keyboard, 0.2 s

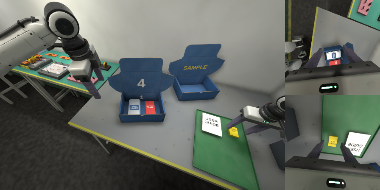R 488 510 240, 5 99 13, -93 0 37, 72. L -193 318 347, 0 98 18, -6 -18 98, 90. Base. Head 0 47. Camera 561, 0 73 68, 100 0 0

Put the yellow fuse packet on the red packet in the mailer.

R> f7 w1 x9
